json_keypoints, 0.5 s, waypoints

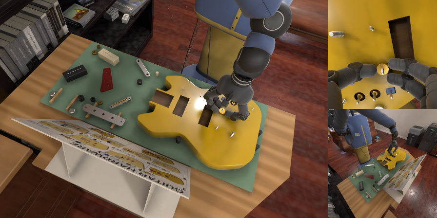R 674 228 58, 0 0 -100, -9 -100 0, 18, tips 0 -21 158, 15 19 160, -15 19 160. Base. Camera 1154 244 716, -47 -24 -85, -56 82 8
{"arm": {"points": [673.3, 228.0, 178.2, 675.5, 246.8, 58.2, 672.2, 208.9, 58.2], "thumb": [0.0, -21.4, 158.2], "index": [15.2, 19.1, 159.8], "middle": [-15.2, 19.2, 159.8]}, "base": [0.0, 0.0, 0.000]}

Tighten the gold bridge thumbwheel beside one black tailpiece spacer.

{"arm": {"points": [671.5, 227.1, 178.3, 674.1, 243.8, 58.4, 670.7, 212.1, 58.2], "index": [15.2, 16.4, 160.1], "middle": [-15.2, 9.9, 159.9]}}
